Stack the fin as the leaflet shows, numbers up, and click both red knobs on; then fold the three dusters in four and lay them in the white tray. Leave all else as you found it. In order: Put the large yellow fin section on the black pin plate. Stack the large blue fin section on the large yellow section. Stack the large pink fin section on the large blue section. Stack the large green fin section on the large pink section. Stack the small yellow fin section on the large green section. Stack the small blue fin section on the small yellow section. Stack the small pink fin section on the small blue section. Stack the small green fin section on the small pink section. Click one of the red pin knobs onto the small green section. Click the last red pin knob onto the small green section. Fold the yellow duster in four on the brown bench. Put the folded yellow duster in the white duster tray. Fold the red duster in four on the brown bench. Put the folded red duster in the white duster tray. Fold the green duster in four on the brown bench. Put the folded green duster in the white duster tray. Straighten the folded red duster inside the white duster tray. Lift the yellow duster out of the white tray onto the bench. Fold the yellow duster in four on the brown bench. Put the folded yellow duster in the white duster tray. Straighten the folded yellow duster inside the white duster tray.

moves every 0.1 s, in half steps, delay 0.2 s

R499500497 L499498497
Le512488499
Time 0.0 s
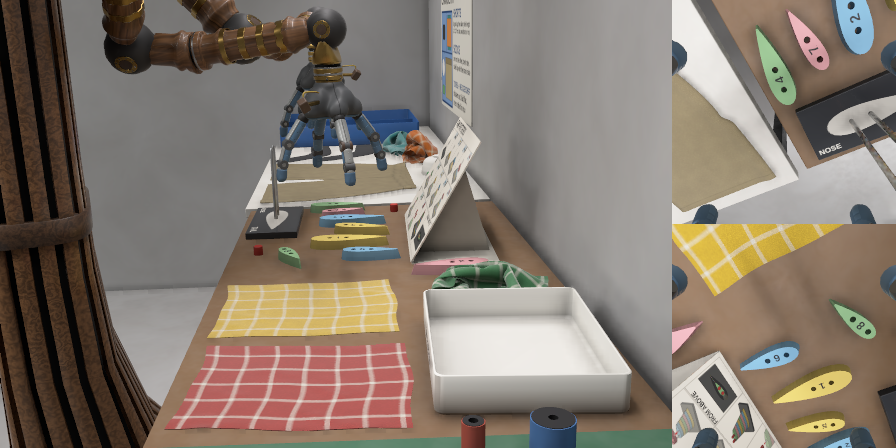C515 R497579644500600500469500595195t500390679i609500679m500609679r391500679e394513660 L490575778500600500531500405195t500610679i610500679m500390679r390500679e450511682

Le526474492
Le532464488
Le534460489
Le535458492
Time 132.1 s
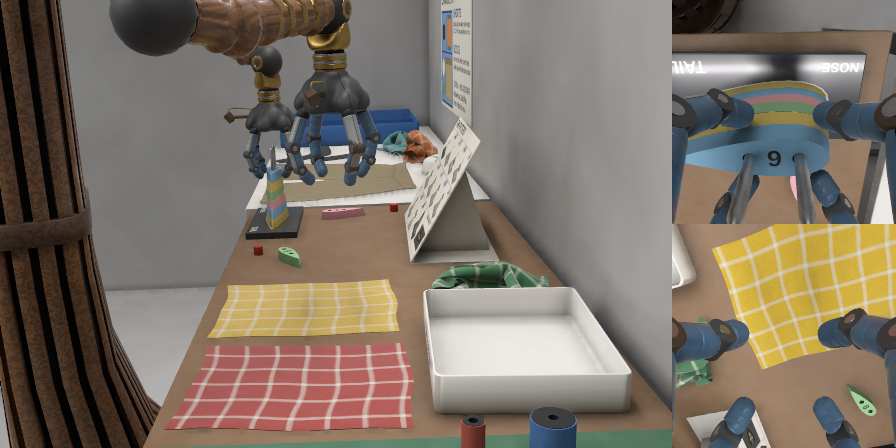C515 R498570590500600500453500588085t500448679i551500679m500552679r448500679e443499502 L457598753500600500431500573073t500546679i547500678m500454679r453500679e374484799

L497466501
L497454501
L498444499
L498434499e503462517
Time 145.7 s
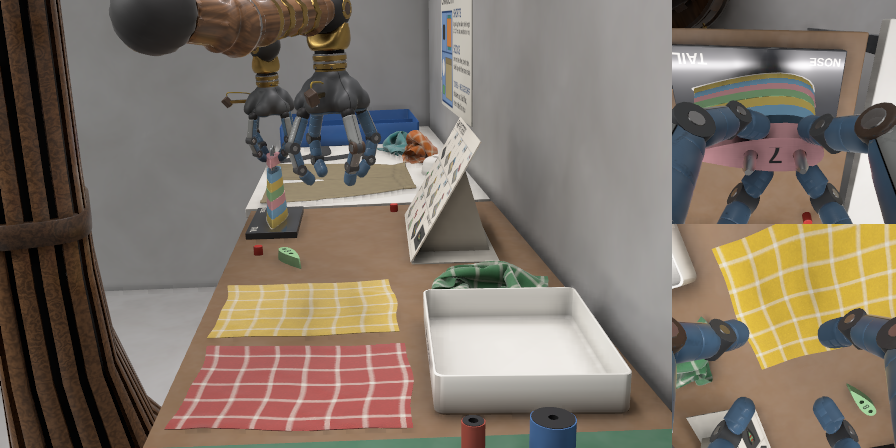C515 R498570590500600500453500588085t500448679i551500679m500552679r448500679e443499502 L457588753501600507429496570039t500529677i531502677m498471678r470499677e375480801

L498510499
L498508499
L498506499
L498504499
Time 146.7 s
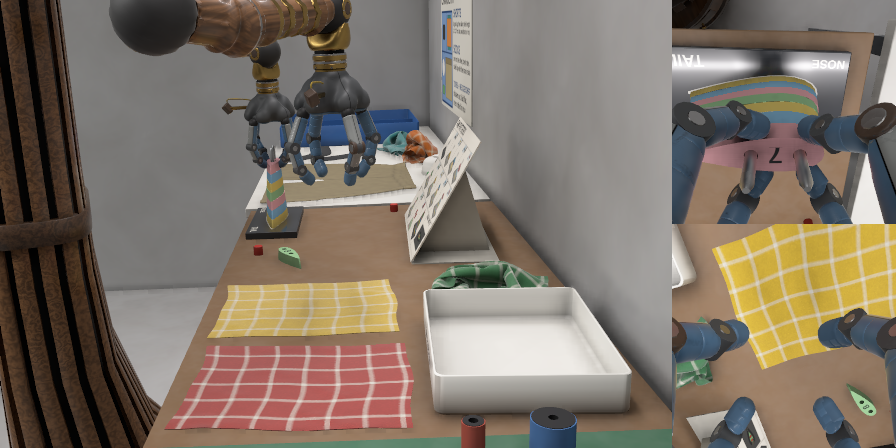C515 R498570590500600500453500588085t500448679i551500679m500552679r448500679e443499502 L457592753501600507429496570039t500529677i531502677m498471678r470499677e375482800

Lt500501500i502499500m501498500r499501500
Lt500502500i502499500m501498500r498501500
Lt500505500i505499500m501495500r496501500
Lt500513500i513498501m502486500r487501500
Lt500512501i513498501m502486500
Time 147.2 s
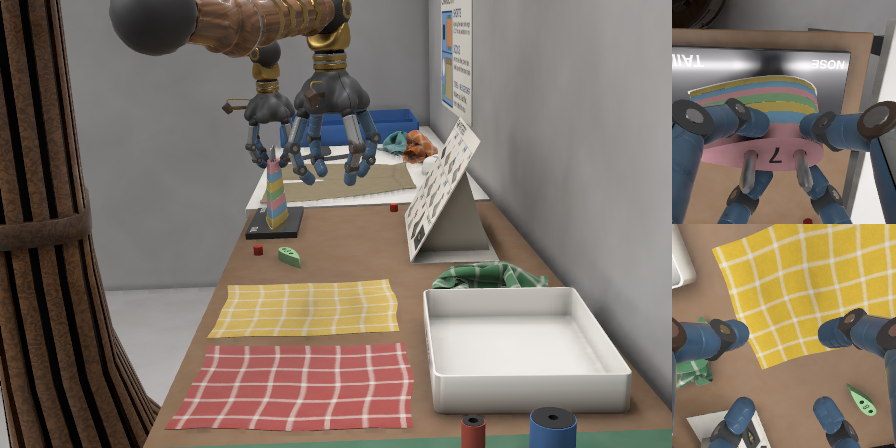C515 R498570590500600500453500588085t500448679i551500679m500552679r448500679e443499502 L457592753501600507428496570044t500532678i534503678m497468678r468499678e375482800

Li508498501r490501501
Lm501496500
Lt500501500
Lt500501500
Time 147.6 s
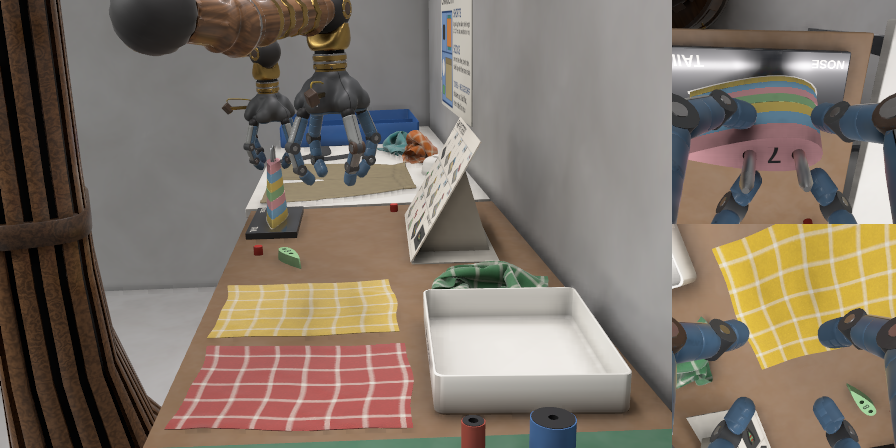C515 R498570590500600500453500588085t500448679i551500679m500552679r448500679e443499502 L457592753501600507428496570070t500545679i546501679m499455678r456500678e375482800

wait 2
L498494499
L498488499
L497478501
L498466499
L498454499
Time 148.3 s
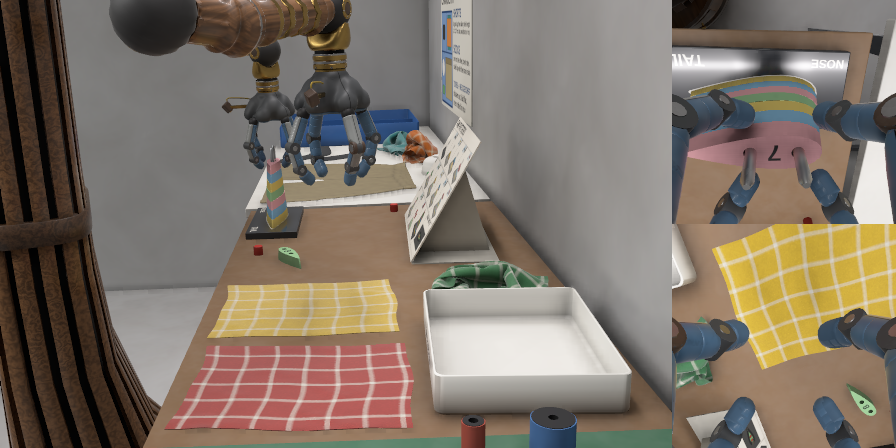C515 R498570590500600500453500588085t500448679i551500679m500552679r448500679e443499502 L457590753501600507428496570072t500546679i546500679m500454678r454500679e375481800

L497448497
L500444491
L501448478498498499500
L506466459498494499500
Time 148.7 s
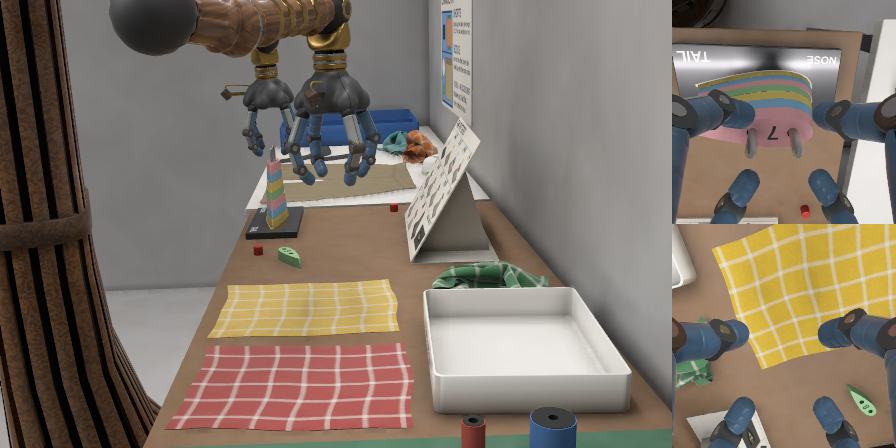C515 R498570590500600500453500588085t500448679i551500679m500552679r448500679e443499502 L457581753501600507428496570072t500546679i546500679m500454678r454500679e374477802

L508484440497492501500
L510496425497492501500
L513502420497492501500
L514504418496492500500
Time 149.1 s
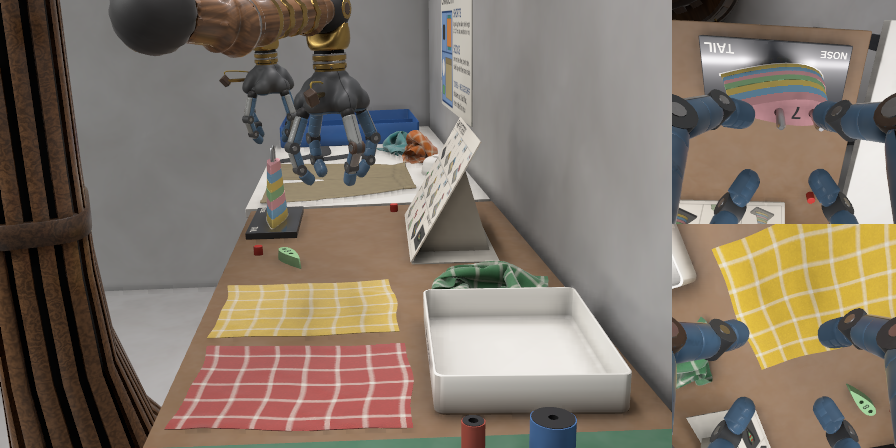C515 R498570590500600500453500588085t500448679i551500679m500552679r448500679e443499502 L459573744501600506426497567072t500546679i546500679m500454678r454500679e377478802

L511504419496492500500
L508504420496492500500
L510504421496492498500e546540466
L512506422498492499500e550540464
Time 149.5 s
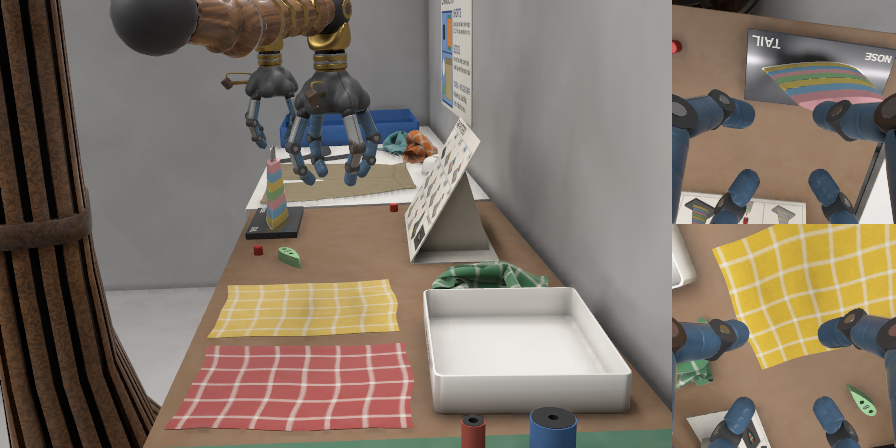C515 R499570590500600500453500588085t500448679i551500679m500552679r448500679e443499502 L462574727500600503422498562072t500546679i546500679m500454678r454500679e387488796

L510510421497492501500e545542459
L509522427496490500500
L507534433498488499500
L503542435499488497500
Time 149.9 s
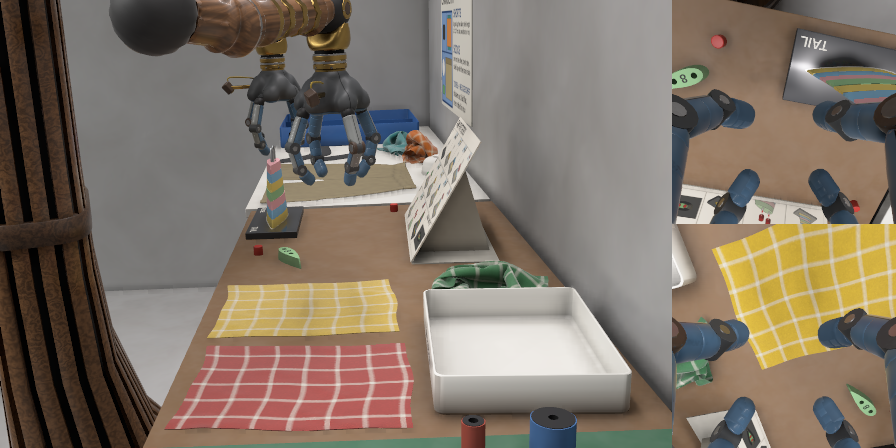C515 R498570590500600500453500588085t500448679i551500679m500552679r448500679e443499502 L464576709500600501418499557072t500546679i546500679m500454678r454500679e397497787

L504546438499488497500
L504548438500488500500
L504550438500490500500
L504550438499490497500
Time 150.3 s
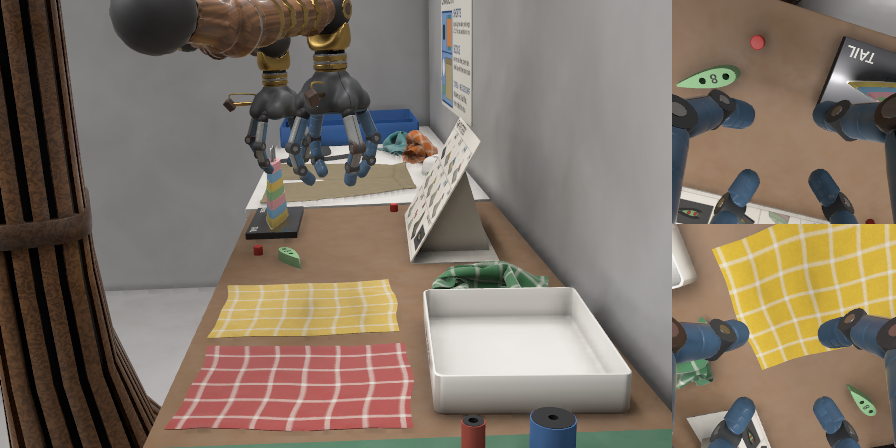C515 R499570590500600500453500588085t500448679i551500679m500552679r448500679e443499502 L466585694500600500413500549072t500546679i546500679m500454678r454500679e403508776

L506548439499488497500
L505548441501488498500
L503550442501488498500
L502556448499490497500
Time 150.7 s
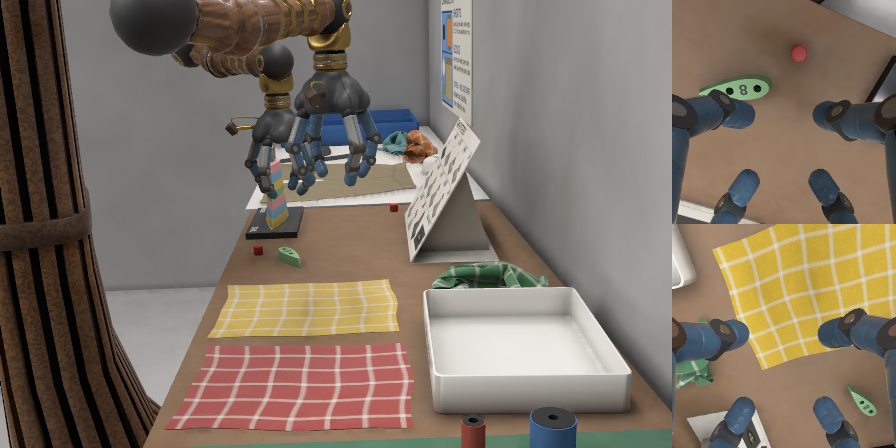C515 R499570590500600500453500588085t500448679i551500679m500552679r448500679e443499502 L468596680500600500409500541072t500546679i546500679m500454678r454500679e406517763

L502560461499494497500
L503566479
L501570489
L499566497
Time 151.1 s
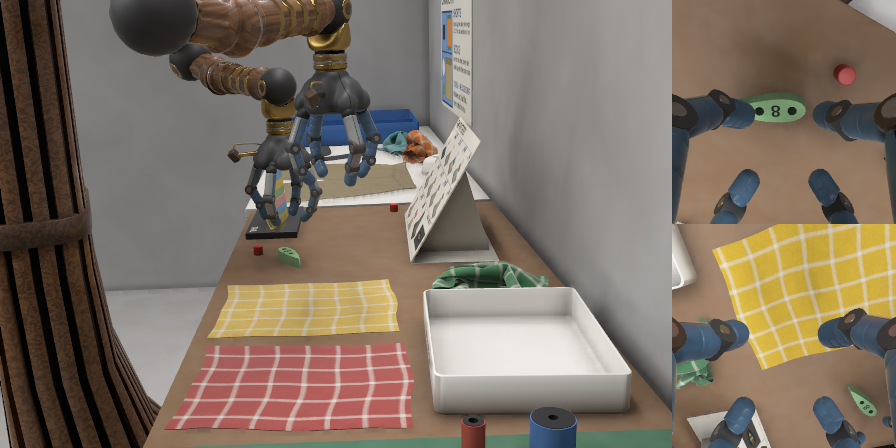C515 R499570590500600500453500588085t500448679i551500679m500552679r448500679e443499502 L469609668500600501406499534072t500546679i546500679m500454678r454500679e408525751

L500556500
L499544502
L497532501498498499500
L497522503
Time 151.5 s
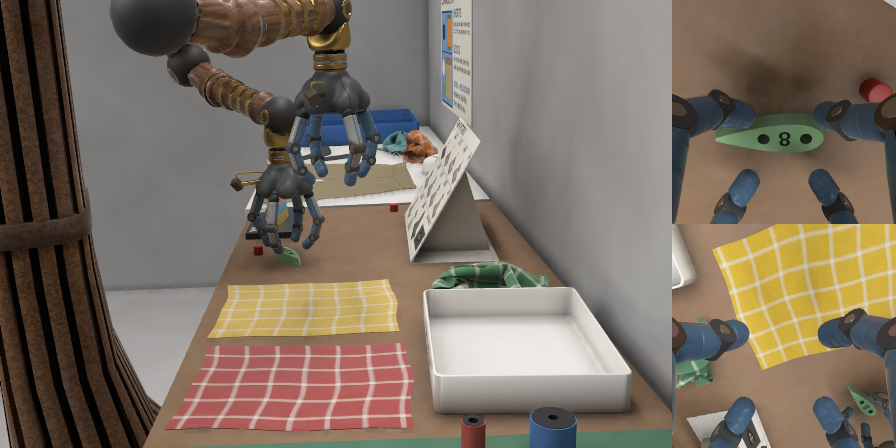C515 R499570590500600500453500588085t500448679i551500679m500552679r448500679e443499502 L469624666500600501406499534072t500546679i546500679m500454678r454500679e407528745

L498512504
L498504504
L497500501
hold
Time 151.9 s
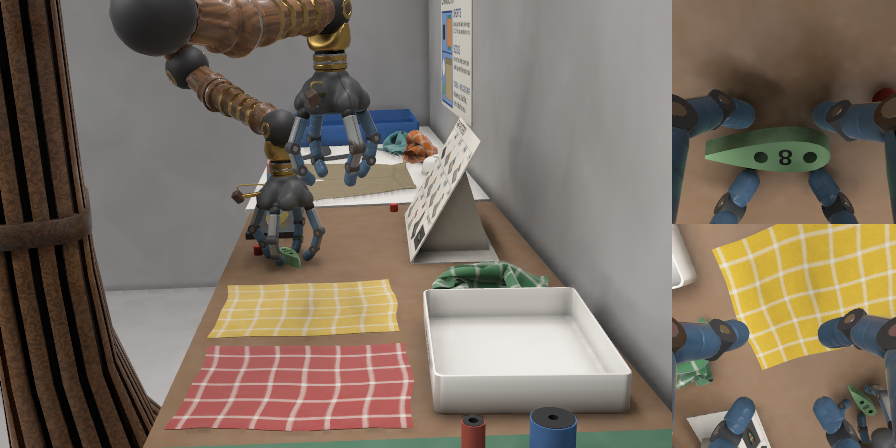C515 R499570590500600500453500588085t500448679i551500679m500552679r448500679e443499502 L469630666500600500406500533072t500546679i546500679m500454678r454500679e407529744

hold
Lt500495500i495500500m500505500r505500500
Lt500489500i489500500m500510500r511500500
Lt500488500i488500500m500511500r512500500
Lt500488500i488500500m500511500r512500500
Lt500490500i488500500m500512500r512500500
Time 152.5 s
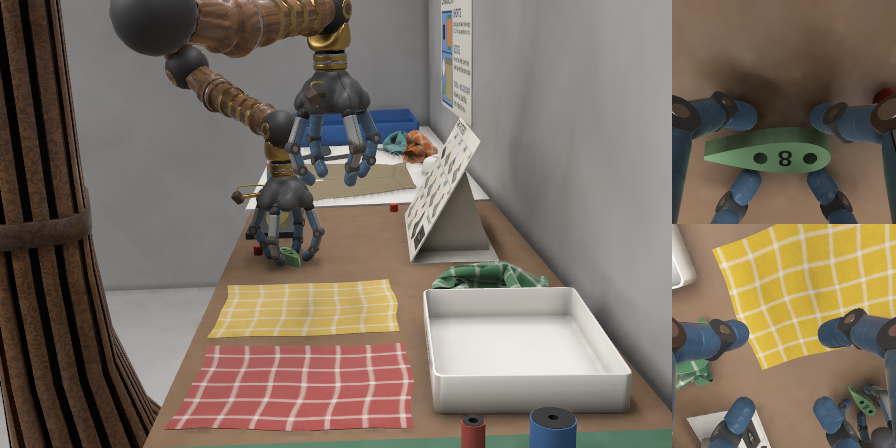C515 R499570590500600500453500588085t500448679i551500679m500552679r448500679e443499502 L469630666500600500406500533063t500541679i542500679m500458679r458500679e407529744

Lt500495500i495500500m500506500r505500500
Lt500501500m500501500r499501500
Lt500494497i493500496m500507497r509501496
Lt500488495i485500493m500514493r517501492
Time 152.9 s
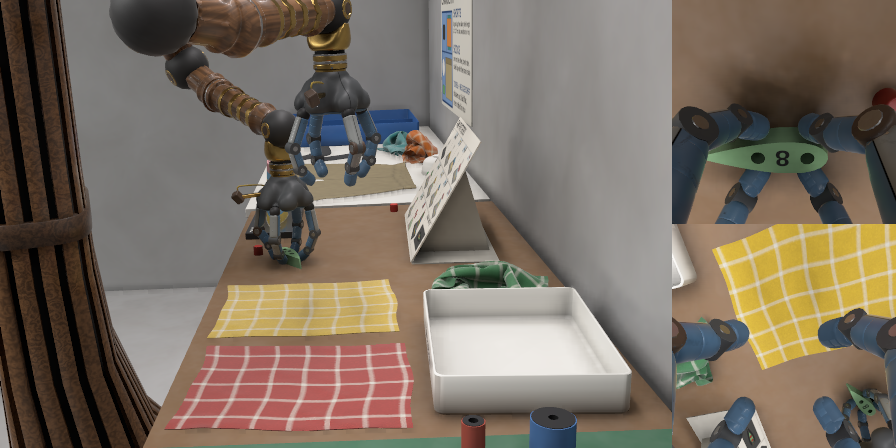C515 R499570590500600500453500588085t500448679i551500679m500552679r448500679e443499502 L469630666500600500406500533042t500530680i530500680m500469680r468499680e407529744

Lt500485492i481500490m501519490r522501489
Lt500486493i482498491
Lr520504490
Lt500488494i484496492r520505490
Lm503517492
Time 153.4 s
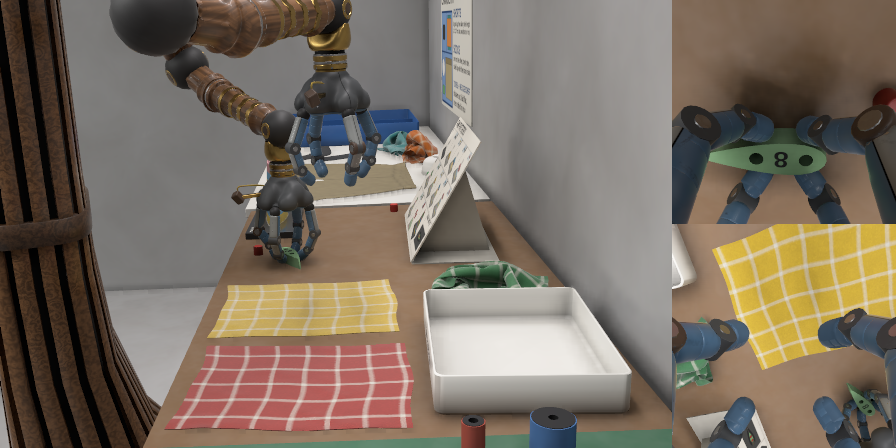C515 R499570590500600500453500588085t500448679i551500679m500552679r448500679e443499502 L469630666500600500406500533037t500528678i527502678m498471678r470497678e407529744

hold
Li484495492r520506490
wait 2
Lr519507491
L498500504
hold
Li484494492m504517492r520508490
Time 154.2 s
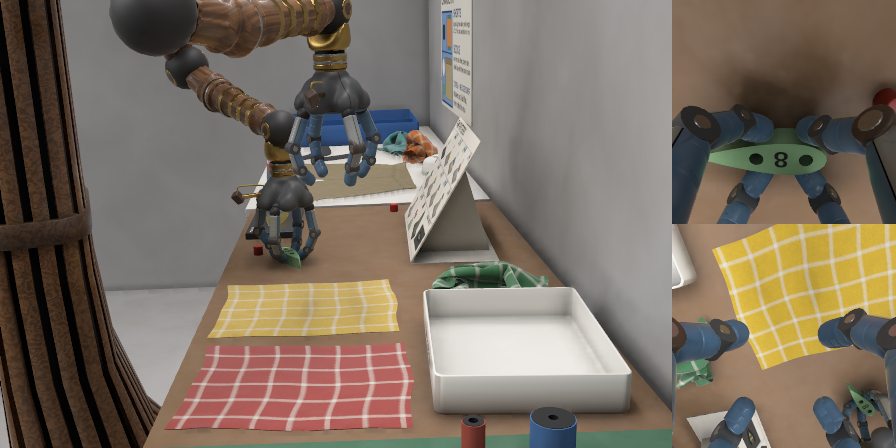C515 R499570590500600500453500588085t500448679i551500679m500552679r448500679e443499502 L469630666500600500406500533037t500528678i527502678m498471678r470498679e407529744

hold
hold
L497494501
L497486501
L497476501i484493492r520509490
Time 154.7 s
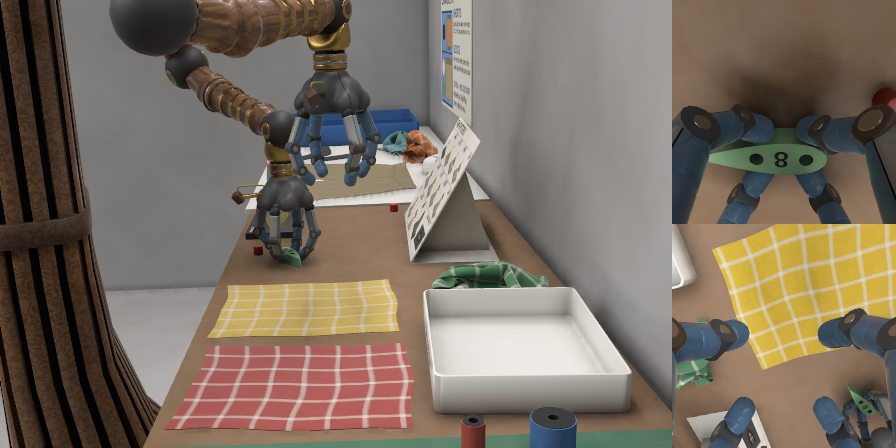C515 R499570590500600500453500588085t500448679i551500679m500552679r448500679e443499502 L469630667500600500406500533037t500528678i527502678m498471678r470498679e407529744

L499466502
L498454504500502500500
L496444509
L493438519500506500500i485493493m506517492r520509490
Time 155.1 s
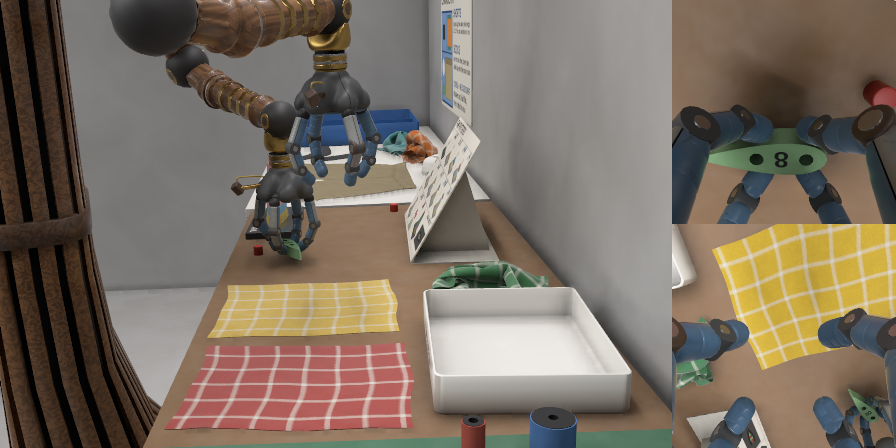C515 R499570590500600500453500588085t500448679i551500679m500552679r448500679e443499502 L470624667500600500406500533038t500528678i527501678m498471678r470498679e407528746

L493434530500510500500e509472546
L493432539500512500500
L493432543500512500500
L491432544501512503500
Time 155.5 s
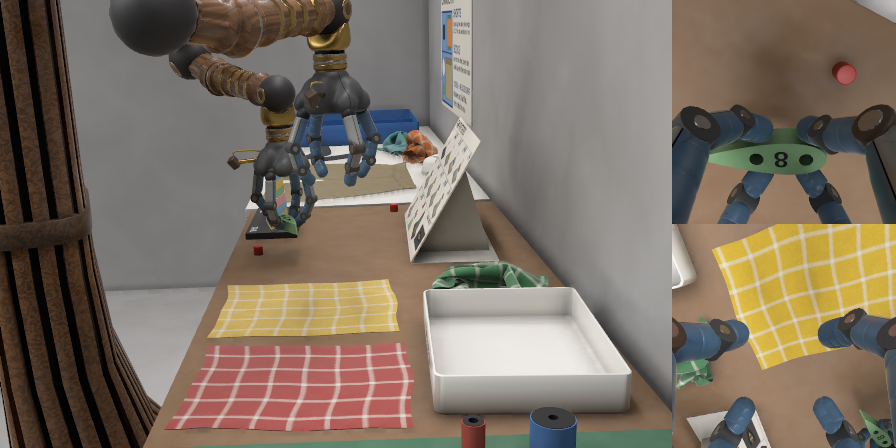C515 R499570590500600500453500588085t500448679i551500679m500552679r448500679e443499502 L469610672501600500408501539038t500528678i528501678m498471678r470498679e407523754

L491434544501514503500t499487494i484492492r520510490
L492440551500514500500
L489446557500512500500
L488454565501510503500
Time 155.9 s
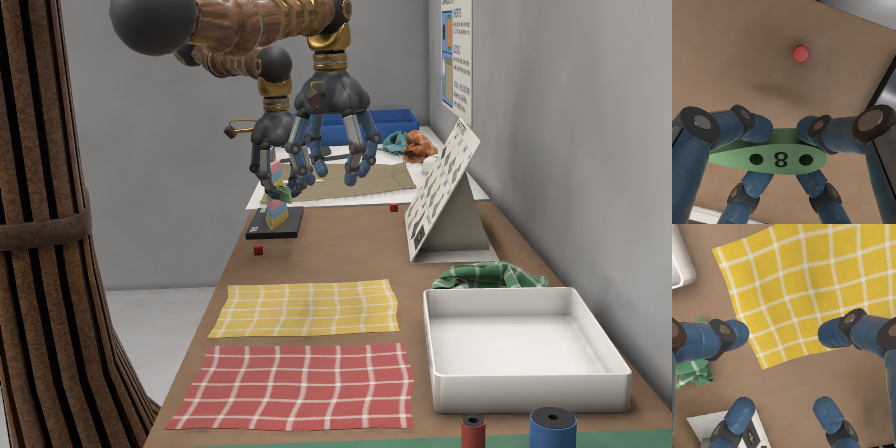C515 R499570590500600500453500588085t500448679i551500679m500552679r448500679e443499502 L467595681501600500412501548038t500528678i527501678m498471678r470498679e407516765

L488460569501510503500
L487462571499510502500t499487494i485491493m507517492r520511490
L487464571499508502500
L487464571500508500500
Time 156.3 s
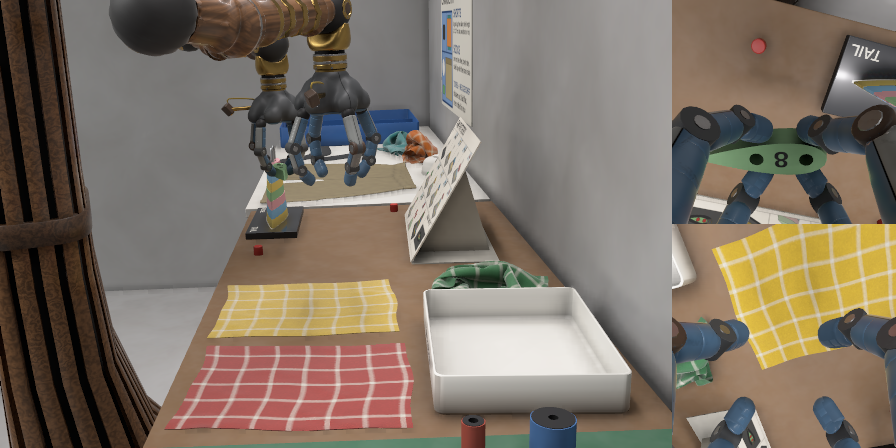C515 R499570590500600500453500588085t500448679i551500679m500552679r448500679e443499502 L465585696501600500417501555038t500528678i527501678m498471678r470499679e403506777

L487462571500510500500
L489464572502510501500
L489466572502508501500
L486472573499508502500
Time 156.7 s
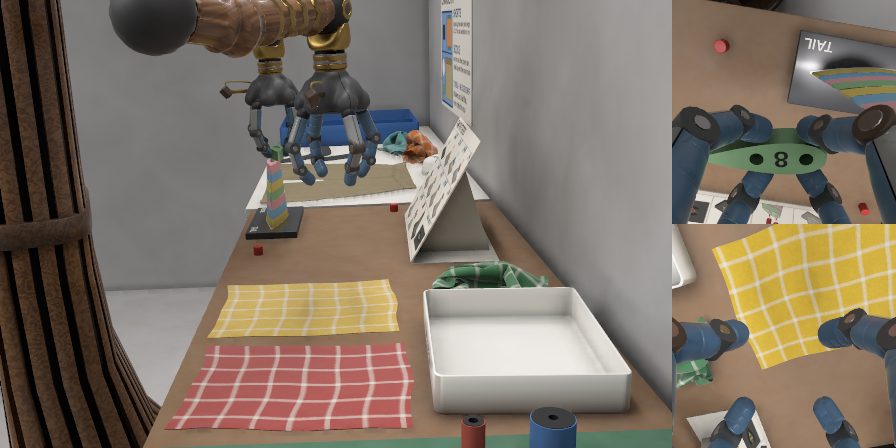C515 R498570590500600500453500588085t500448679i551500679m500552679r448500679e443499502 L463577712501600500421501561038t500528678i528501678m498471678r470499679e395495789

L485478575499508502500t499487494m508517492r520511490
L486486577500508500500
L486494577500506500500
L485496579502506501500
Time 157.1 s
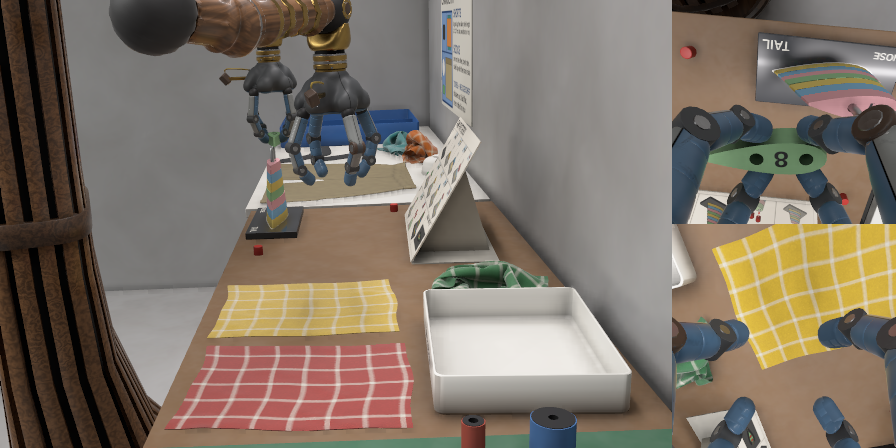C515 R498570590500600500453500588085t500448679i551500679m500552679r448500679e443499502 L460571728500600499425501566038t500528678i528501678m498471678r470499679e386484798

L487496576502506501500
L489500563500506500500t499487494m509517492
L490508550500504500500t499487494i485490493
L493514534t499487494
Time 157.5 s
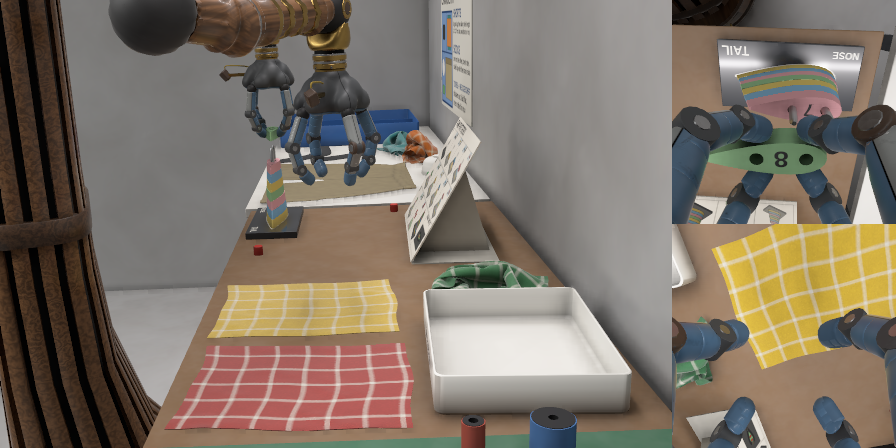C515 R498570590500600500453500588085t500448679i551500679m500552679r448500679e443499502 L458570746500600500428500570038t500528678i528501678m498471678r470499679e376475803

L494516517500502500500t499487494i484490492
L497514507t499487494
L497510501t499487494
L499506497t499487494
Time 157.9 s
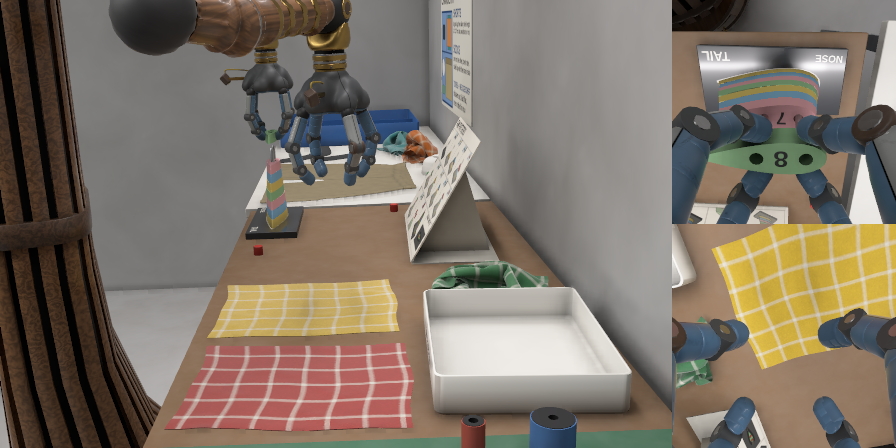C515 R498570590500600500453500588085t500448679i551500679m500552679r448500679e443499502 L457574752500600500430500571038t500528678i528501678m499471678r470499679e371473804

Lt499487494
Lt499487494
Lt498487494
Lt498487494m509517492
L498498499t498487494
Lt498487494
L499498497t498487494m510517492
Lt498487494
Lt498487494
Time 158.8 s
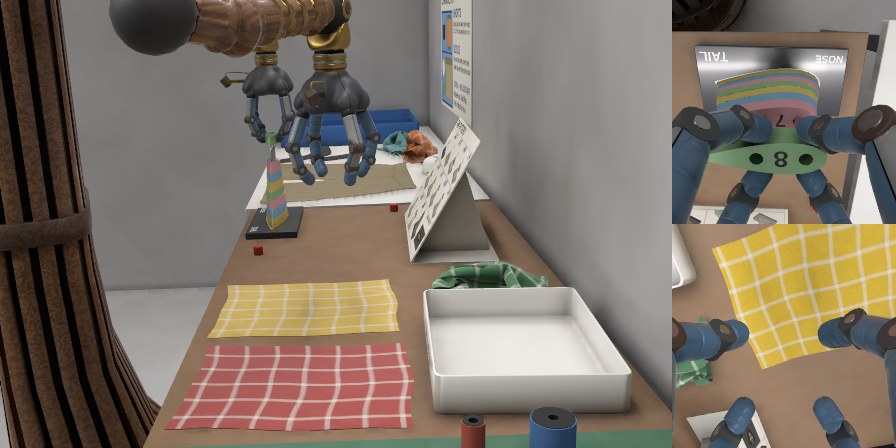C515 R498570590500600500453500588085t500448679i551500679m500552679r448500679e443499502 L457575752500600500430500571038t500528678i528501678m499471678r470499679e371474804

Lt498487494m510517491
Lt498487494
Lt498487494
L498502499t498487493
L498504499t498487493
L498508499t498487494i484489492
L498510499t498487494
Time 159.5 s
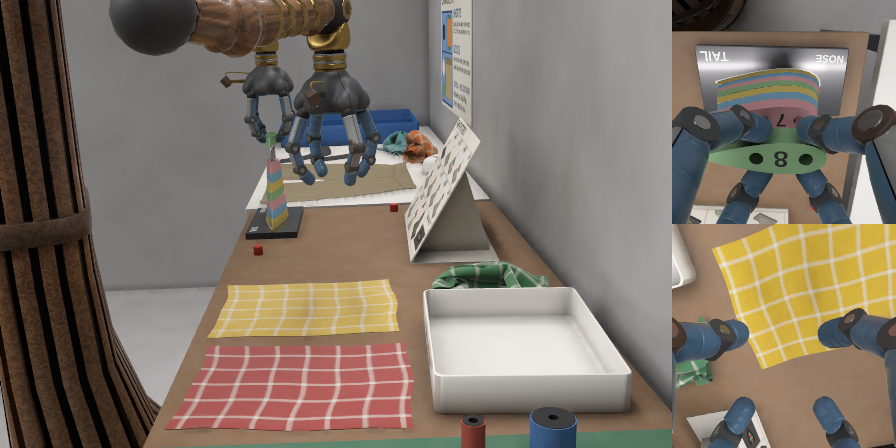C515 R498570590500600500453500588085t500448679i551500679m500552679r448500679e443499502 L457575752500600500430500571038t500528678i528501678m499471678r470499679e372474804

L498510499t498487494
L498510499t498487494
L496510498t498487494
L496508498t498487494
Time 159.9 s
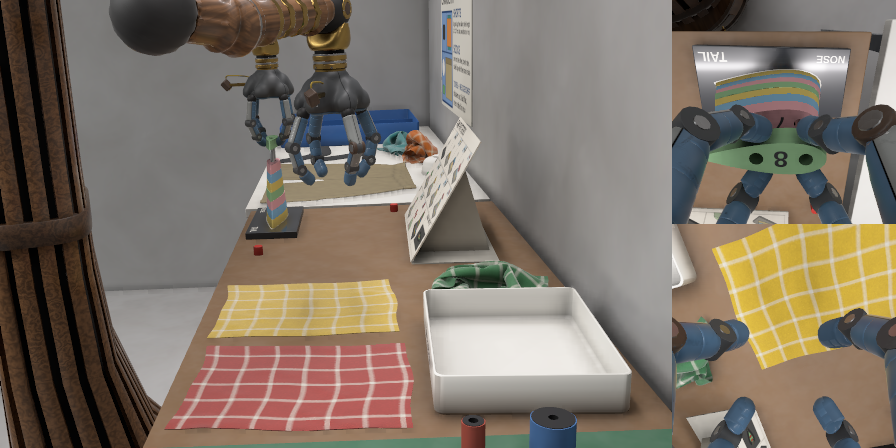C515 R498570590500600500453500588085t500448679i551500679m500552679r448500679e443499502 L457578752500600500430500571038t500528678i528501678m499471678r470499679e372475803

L497508501t498487494
L497510501t498487494m511517491
L498510499t498487494
L498510499t498487494
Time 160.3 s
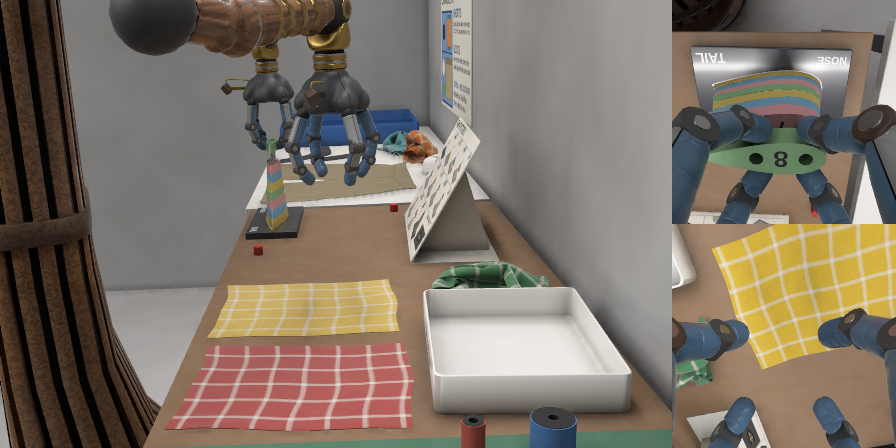C515 R498570590500600500453500588085t500448679i551500679m500552679r448500679e443499502 L457580752500600500430500571038t500528678i528501678m499471678r470499679e372476803

L498510499t498487493
L498510499t498487493
L498510499t498487494
L498510499t498487494
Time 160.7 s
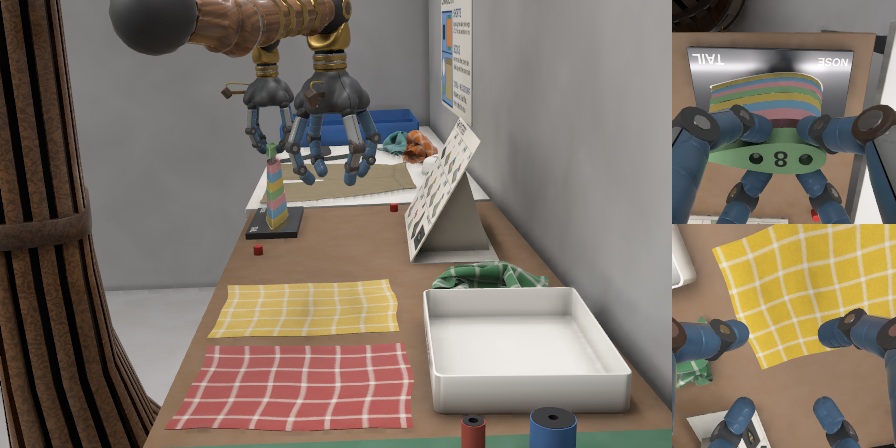C515 R498570590500600500453500588085t500448679i551500679m500552679r448500679e443499502 L457583752500600500430500571038t500528678i528501678m499471678r470499679e372477802

L498508499t498487494
L498508499t498487494
L498510499t498487494
L498508499t498487494e506500501
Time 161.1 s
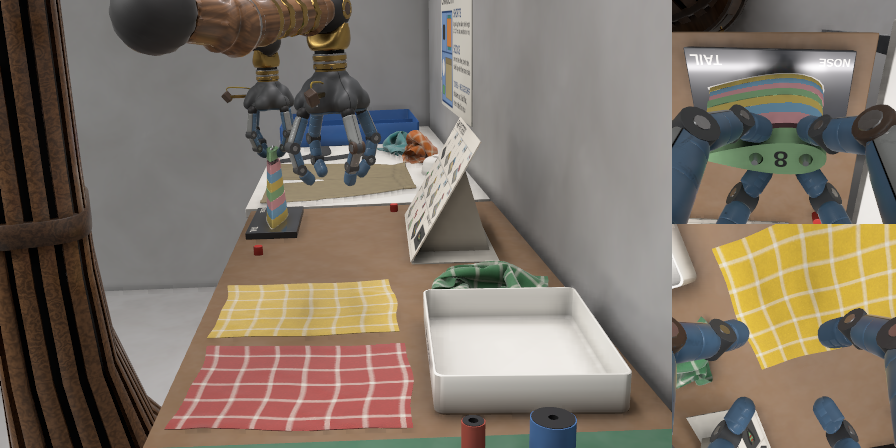C515 R498570590500600500453500588085t500448679i551500679m500552679r448500679e443499502 L457585752500600500430500571038t500528678i528501678m499471678r470499679e372479802

L498506499t498487494
Lt498487494
L498500499t498487494
Lt498487493
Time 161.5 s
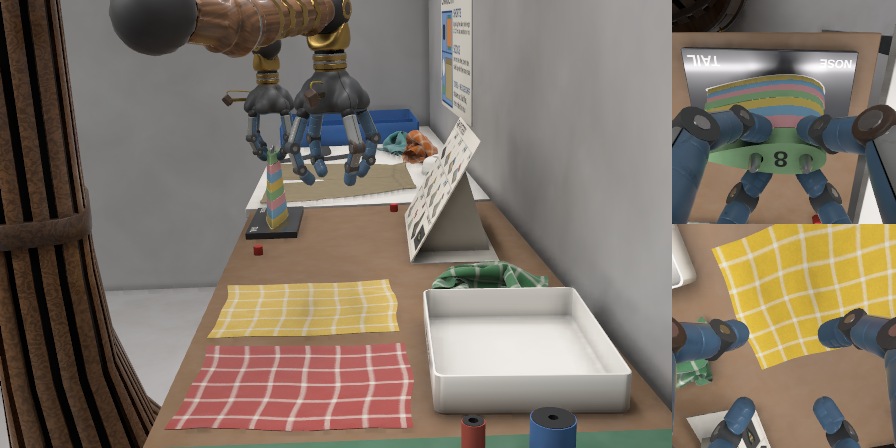C515 R498570590500600500453500588085t500448679i551500679m500552679r448500679e443499502 L457587752500600500430500571038t500528678i528501678m499471678r470499679e373479801

Lt498487493
Lt498487494
Lt499493497i491496496m504509496r511504495
Lt500499500i499499500m501501500r501501500
Lt500501500i501500500m500499500r499500500
Lt500502500i502499500m501499500r499501500
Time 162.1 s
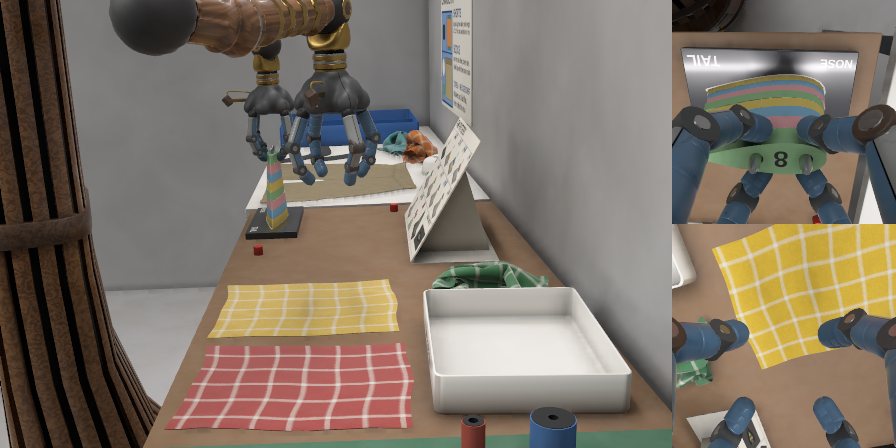C515 R498570590500600500453500588085t500448679i551500679m500552679r448500679e443499502 L457587752500600500430500571038t500529678i528501678m499471678r470498679e373479801

Lt500502500i502499500m501498500r498501500
Lt500502500i503499500m501497500r498501500
Lt500507500i508499500m501493500r494502500
Lt500506500i508499500m501493500
Li505499500m501496500
hold
